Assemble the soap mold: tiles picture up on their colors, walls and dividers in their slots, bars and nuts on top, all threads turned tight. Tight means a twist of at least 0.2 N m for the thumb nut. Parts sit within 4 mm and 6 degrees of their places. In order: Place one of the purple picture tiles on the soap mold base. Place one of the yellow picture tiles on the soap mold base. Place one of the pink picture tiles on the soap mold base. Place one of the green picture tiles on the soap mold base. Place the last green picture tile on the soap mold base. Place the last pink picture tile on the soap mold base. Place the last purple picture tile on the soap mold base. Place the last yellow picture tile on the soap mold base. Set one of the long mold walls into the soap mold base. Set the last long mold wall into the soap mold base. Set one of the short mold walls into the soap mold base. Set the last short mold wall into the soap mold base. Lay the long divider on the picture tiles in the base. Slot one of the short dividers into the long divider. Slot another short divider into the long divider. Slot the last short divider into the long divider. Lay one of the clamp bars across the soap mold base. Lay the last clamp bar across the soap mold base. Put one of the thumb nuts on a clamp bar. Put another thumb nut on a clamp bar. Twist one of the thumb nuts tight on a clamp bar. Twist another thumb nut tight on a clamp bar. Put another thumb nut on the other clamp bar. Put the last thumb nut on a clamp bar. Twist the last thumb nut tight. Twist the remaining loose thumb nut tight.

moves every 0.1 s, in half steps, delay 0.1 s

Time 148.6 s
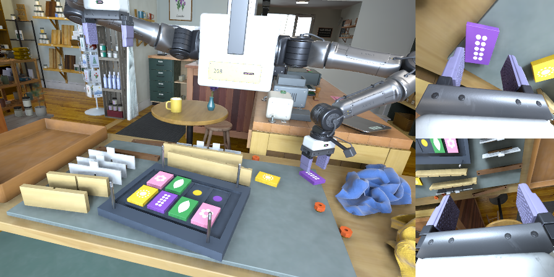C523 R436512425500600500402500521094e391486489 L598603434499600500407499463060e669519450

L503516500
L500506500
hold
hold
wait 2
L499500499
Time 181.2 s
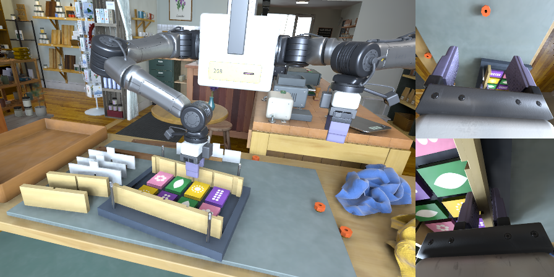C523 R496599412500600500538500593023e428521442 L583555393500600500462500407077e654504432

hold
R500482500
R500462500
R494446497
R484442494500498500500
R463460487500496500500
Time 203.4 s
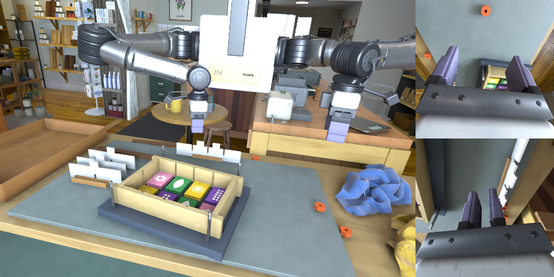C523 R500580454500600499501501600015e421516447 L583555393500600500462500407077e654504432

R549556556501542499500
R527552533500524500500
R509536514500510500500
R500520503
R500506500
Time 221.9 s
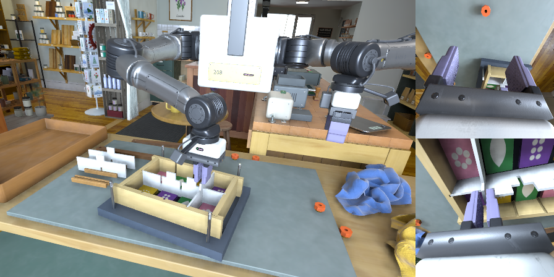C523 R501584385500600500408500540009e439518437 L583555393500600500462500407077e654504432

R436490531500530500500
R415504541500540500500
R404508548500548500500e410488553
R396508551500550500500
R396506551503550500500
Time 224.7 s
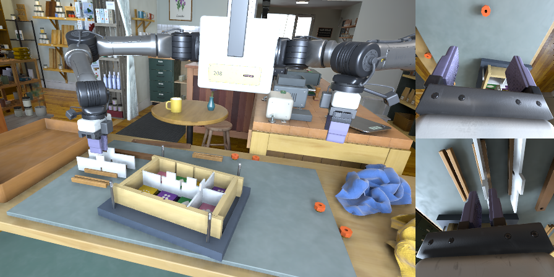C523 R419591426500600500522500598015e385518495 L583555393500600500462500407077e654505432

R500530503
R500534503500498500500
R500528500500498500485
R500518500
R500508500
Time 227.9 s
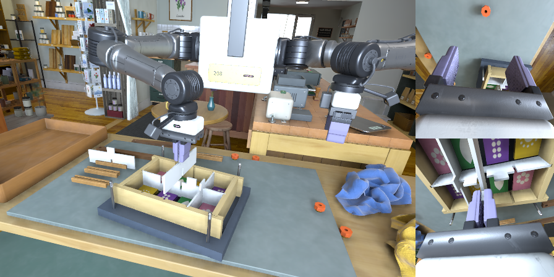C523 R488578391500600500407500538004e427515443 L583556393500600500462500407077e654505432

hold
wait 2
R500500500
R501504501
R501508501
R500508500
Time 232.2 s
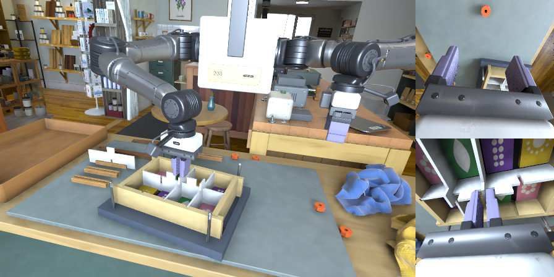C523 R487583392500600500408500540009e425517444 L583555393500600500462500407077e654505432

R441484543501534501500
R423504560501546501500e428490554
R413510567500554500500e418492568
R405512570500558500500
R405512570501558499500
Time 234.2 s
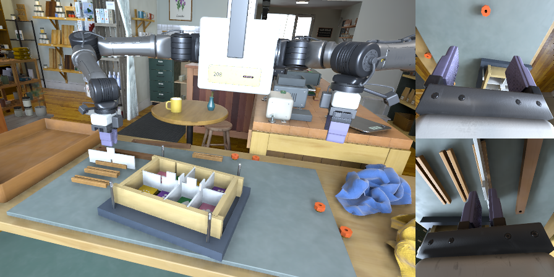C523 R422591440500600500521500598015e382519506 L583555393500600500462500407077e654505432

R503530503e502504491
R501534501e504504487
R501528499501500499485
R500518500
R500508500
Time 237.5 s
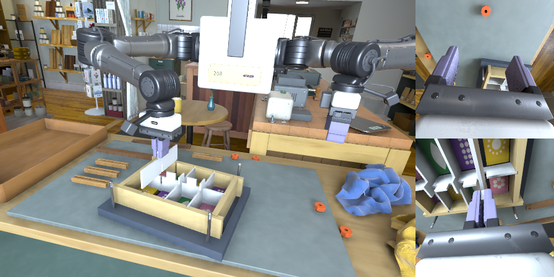C523 R474578396500600500407500538004e415515451 L583556393500600500462500407077e654505432

hold
hold
hold
R499502501
R499506501
R499508501
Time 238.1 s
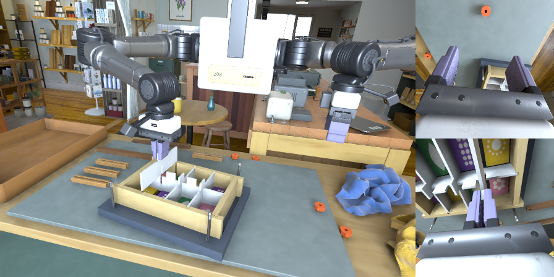C523 R473579397500600500407500538004e415515451 L583555393500600500462500407077e654505432

R500510500
R500510500
R500510500
R500510500
R500510500
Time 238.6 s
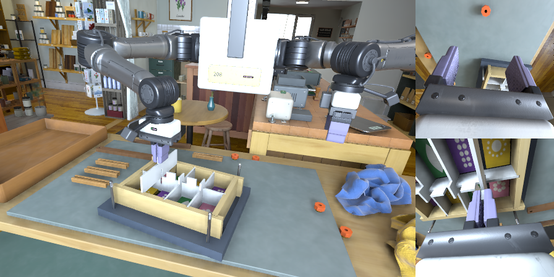C523 R473582397500600500407500538004e415517451 L583555393500600500462500407077e654505432

R500510500
R500510500
R500510500
R500510500
R500510500
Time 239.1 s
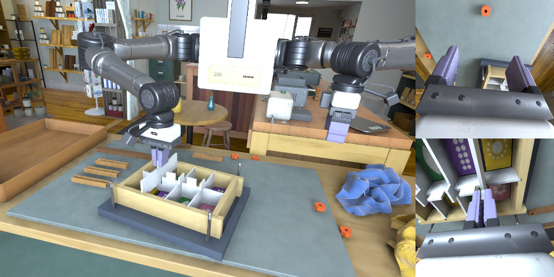C523 R473584397500600500407500538004e415518451 L583555393500600500462500407077e654505432

R500510500
R500510500
R500510500
R500510500
R500508500
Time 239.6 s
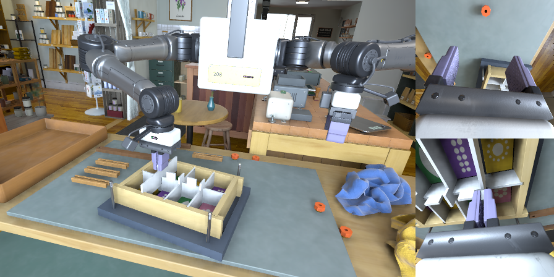C523 R473587397500600500407500538004e416520451 L583555393500600500462500407077e654505432

R500508500
R500510500
R500510500
R500510500
R500510500
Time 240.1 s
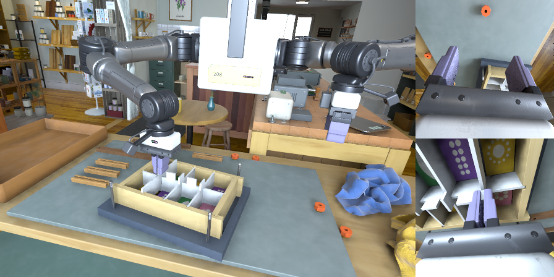C523 R473590397500600500407500538004e416522450 L583555393500600500462500407077e654505432

R500510500
R500510500
R500510500500500500510
R500506500500500500506
hold
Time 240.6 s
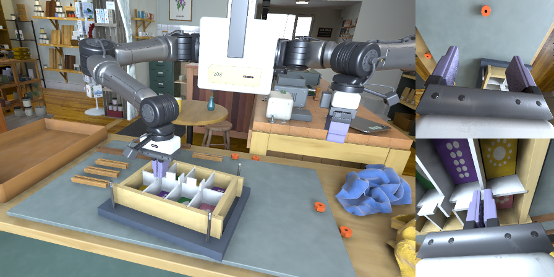C523 R473592397500600500407500538004e416523450 L583555393500600500462500407077e654505432

hold
hold
hold
hold
hold
R500482500
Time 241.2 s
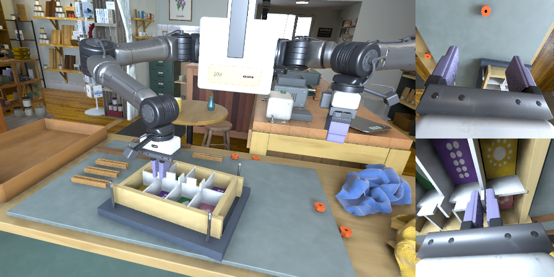C523 R473593397500600500407500538009e416523450 L583555393500600500462500407077e654505432

R499462501
R495442506500504500500
R489434515500510500525
R476454535500522500500
R461486557500536500500
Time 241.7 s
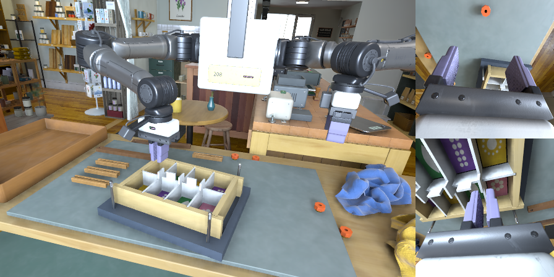C523 R471579401500600500411500546009e411516454 L583555393500600500462500407077e654505432

R449516576500546500500e443500559
R441530587500554500500e435504573
R437536592501558499500
R437536594503558500500
R437534592501558501500
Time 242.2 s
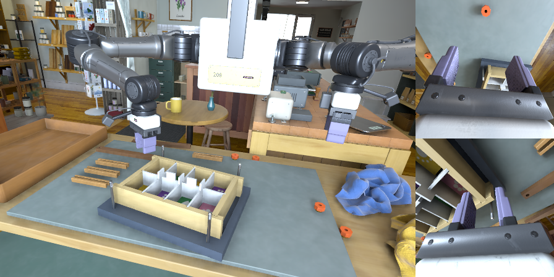C523 R455586424500600500445500583034e394518475 L583555393500600500462500407077e655506432

R437536592500558500500
R438536593500558500500
R438534593500558500500e464508606
R440534589500556500500e471500604
R442534583500554500500
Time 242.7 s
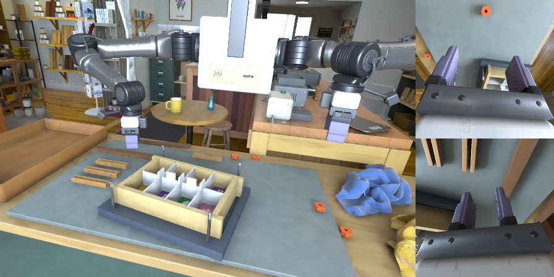C523 R438596449500600499497501600034e383521503 L583555393500600500462500407077e655504432

R453532568503544500500
R468530549503530500500
R483532525500516500500
R492530509500506500500
R497518503500502500500
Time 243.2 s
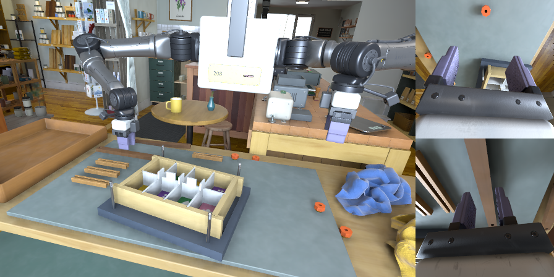C523 R430605461500600500522500598034e381523516 L583556393500600500462500407077e655505432

hold
hold
hold
R501512499
R501524499
R500528500499500501500
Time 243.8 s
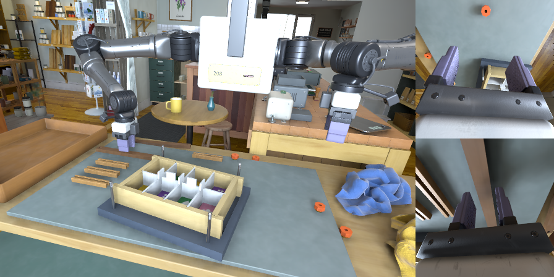C523 R430607461500600500522500598034e381524515 L583555393500600500462500407077e654505432

R500524500499500501480
R500516500
hold
R500502500
R500502500500500500490
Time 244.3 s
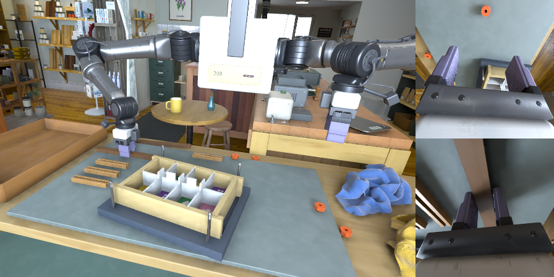C523 R430611461500600500522500598023e382525514 L583555393500600500462500407077e654505432

hold
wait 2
R501484499
R504462496500498500500
R518436481500488500500
R537418463500478500500
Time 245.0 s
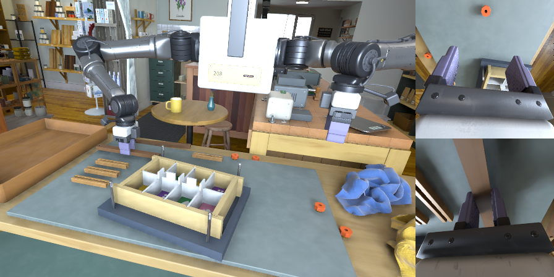C523 R431606460500600500520500598023e381523514 L583556393500600500462500407077e654505432

R563408441500470500500e510480427
R581408425500464500500e520474393
R589416416500460500500e535474374
R590432414501460499500e543474374
R592458416501460499500e557484373
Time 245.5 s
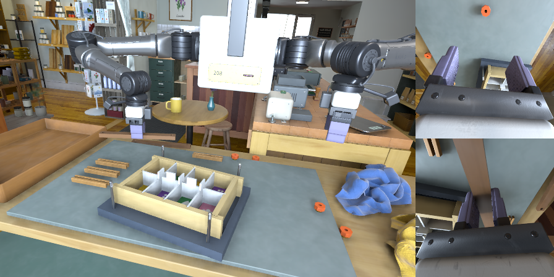C523 R450582442500600500488500599023e388517486 L583555393500600500462500407077e654504432

R590482414500460500500e563492382
R591492413499460499500e572496390
R591496413499460499500e577498399
R592498416500460500500
R592498416500460500500
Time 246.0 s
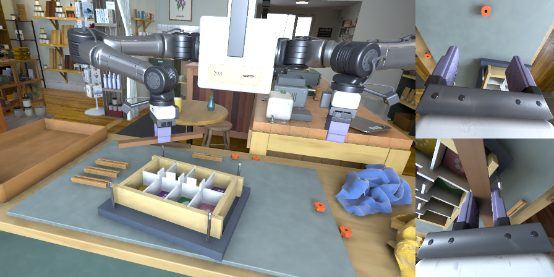C523 R475578418500600500452500588023e409516456 L583555393500600500462500407077e654505432

R590496414499460499500
R590498414499460499500
R589498413497460500500
R589496413497460500500
R585496417500460500500
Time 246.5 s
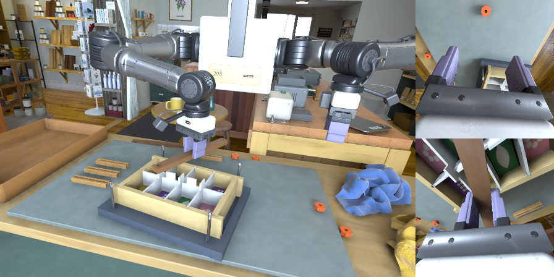C523 R501577394500600500422500563023e437517438 L583555393500600500462500407077e654505432

R578500425500462500500
R560516441499470499500
R538530462497478500500
R515536481
R501532493
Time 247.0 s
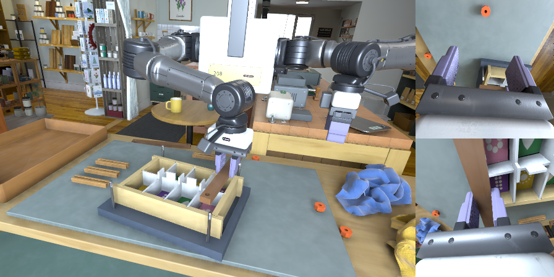C523 R518580379500600500407500538023e457521432 L583555393500600500462500407077e654505432

R497520497500500500500
hold
hold
hold
hold
hold
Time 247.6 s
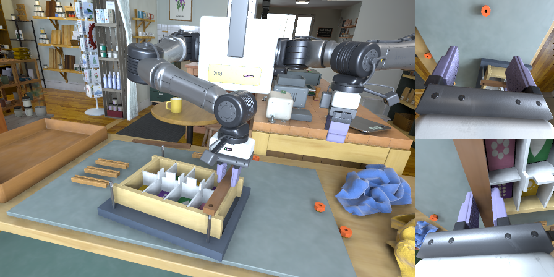C523 R518583378500600500407500538023e458523432 L583555393500600500462500407077e654505432

R499500501
R499504501
R499506501
R500508500
R500510500
R500512500
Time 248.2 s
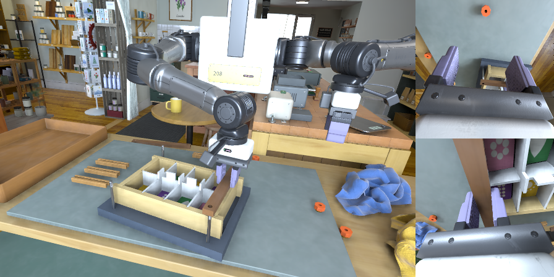C523 R517585379500600500407500538023e457524432 L583555393500600500462500407077e654505432

R500510500
R500510500
R500510500
R500510500
R500510500
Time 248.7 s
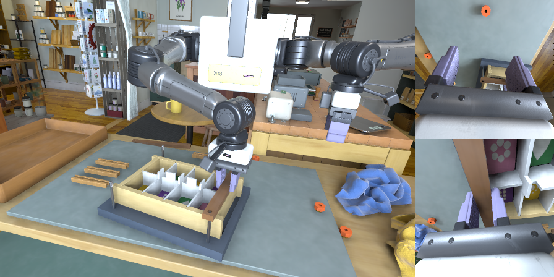C523 R517588379500600500407500538023e458526432 L583555393500600500462500407077e654505432

R500510500
R500510500
R500510500
R500510500
R500510500
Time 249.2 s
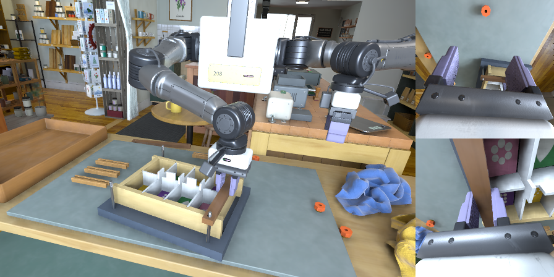C523 R517591379500600500407500538023e458527432 L583555393500600500462500407077e654505432

R500508500500500500511
hold
hold
hold
hold
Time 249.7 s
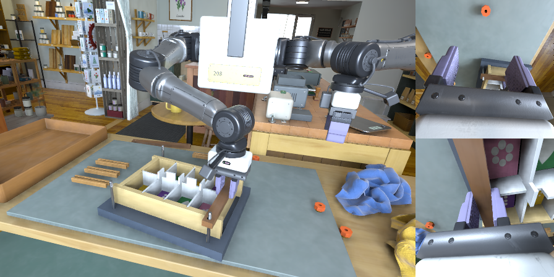C523 R517592379500600500407500538029e459528432 L583555393500600500462500407077e654505432

hold
hold
hold
R500484500
R499464501
R493452507
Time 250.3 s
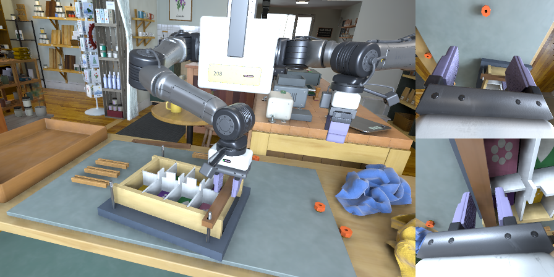C523 R517588379500600500407500538034e458526432 L583555393500600500462500407077e654505432

R487452518
R476460535
R468466549
R464470554e437474518
R465472549e441470519
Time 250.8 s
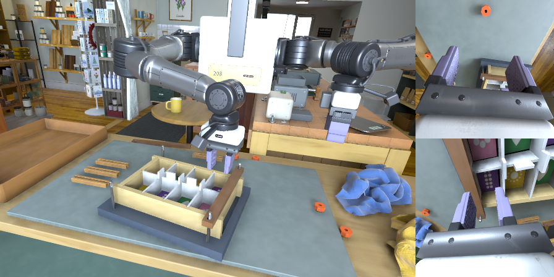C523 R511578389500600500407500538034e444518435 L583555393500600500462500407077e655505432

R475480536e460478514
R484488523e474490511
R495494512e486496506
hold
hold
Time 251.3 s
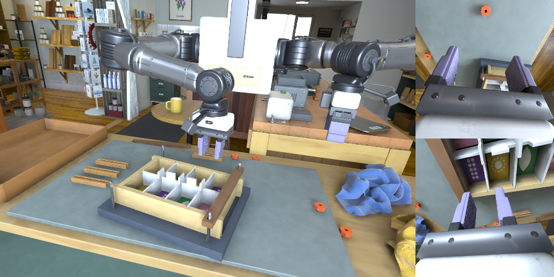C523 R507574395500600500407500538034e438515437 L583556393500600500462500407077e654505432

R500500500500500500500
B500500499
B492500489
B479500472
B467500456
B461499449
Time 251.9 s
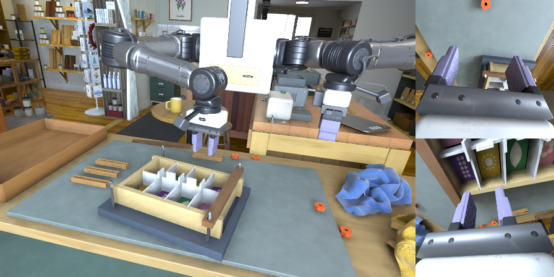C523 R499574405500600500411500545034e434515452 L575555397500600500455500411077e649505431

B464498453
B474497466
B489498485
hold
hold
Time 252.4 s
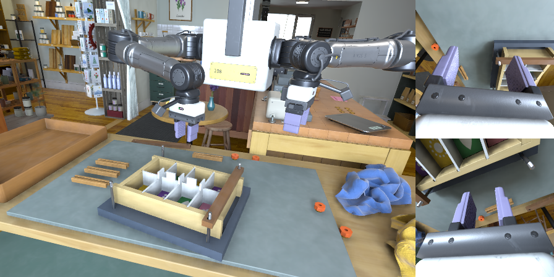C523 R489574421500600500416500554034e429515475 L563556405500600500446500416077e641505431

hold
hold
hold
hold
R495504512500504500500
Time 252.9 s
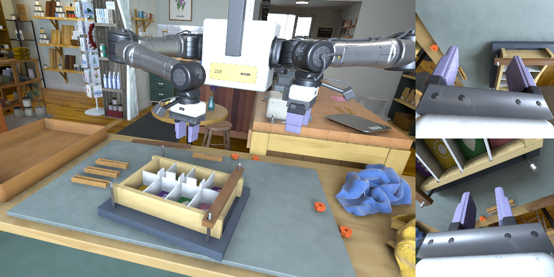C523 R489574420500600500416500554034e429515474 L564555405500600500447500415077e641505431

R488510527500512500500
R478520550500522500500
R469530572500530500500
R461536589500538500500
R456538598500542500500
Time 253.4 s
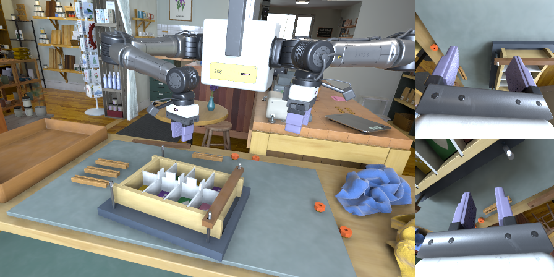C523 R482581436500600500430500572034e417518483 L564555405500600500447500416077e641505431

R453540601501542499500
R454540602501544499500
R456540601501544501500
R456540601501544501500
R456540601500544500500
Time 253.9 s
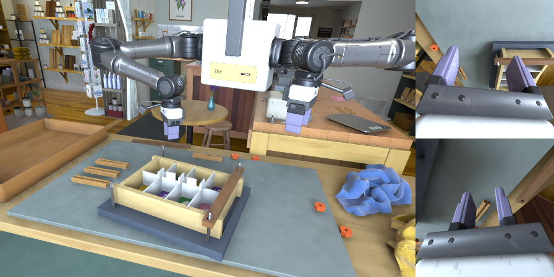C523 R470592464500600500465500594034e401525503 L564555405500600500447500416077e641505431

R456540601500544500500e457524588
R457538599501542499500e461518592
R458536592501540499500
R466536575501532501500
R475536553501522501500
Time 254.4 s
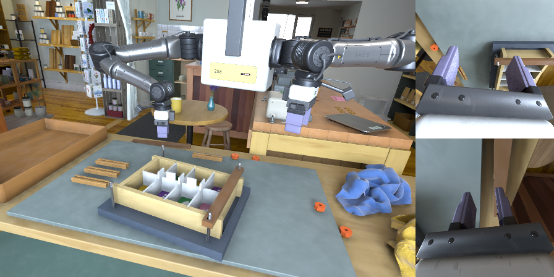C523 R458602489500600500503500600034e391531528 L564556405500600500446500416077e641505431

R488534527500512500500
R495530512
R499518501
hold
R500500500
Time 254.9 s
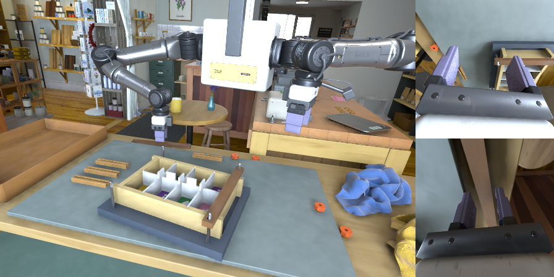C523 R456608493500600500508500600034e390534532 L564555405500600500447500415077e641505431

hold
R500502500
R500512500501502499500
R500522500
R500526500
R500522500501500501481
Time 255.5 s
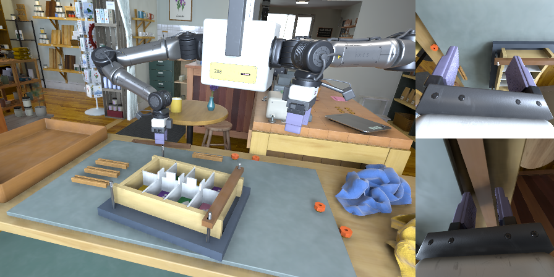C523 R456612493501600501509499600034e391536532 L564555405500600500447500416077e641505431

R500514500
R500508500
hold
hold
hold
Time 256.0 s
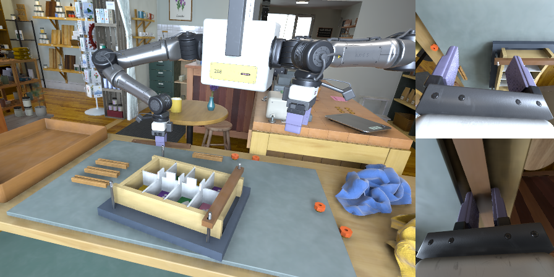C523 R457614493500600501509499600023e391537531 L564555405500600500447500416077e641505431

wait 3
R499482499
R500462494500498500500
R499448477500488500500e497468486
R501442457500478500500e499458469
R502448431500470500500
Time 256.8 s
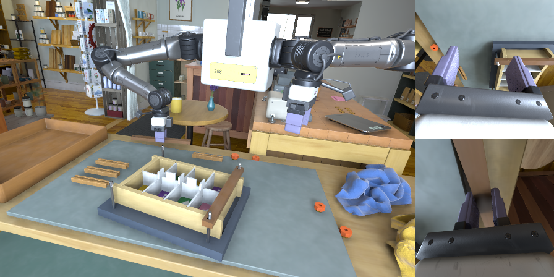C523 R457606490500600501503499600023e391530528 L564556405500600500447500416077e641505431

R502458409500462500500
R502460398500460500500
R502460392497460500500
R503460391497458500500
R502458392500458500500e531468434
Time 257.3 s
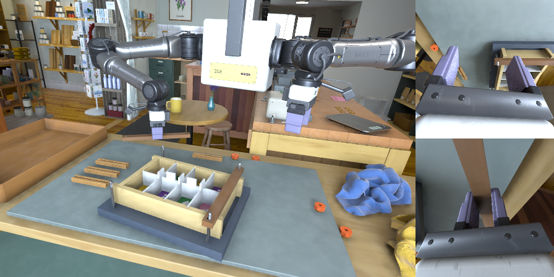C523 R457594464500600501467499594023e397523510 L564555405500600500447500416077e641505431

R502458392500460500500e534470436
R502458392499460499500e539476438
R502460392497458500500e540476439
R502460392499458501500
R502458392500460500500
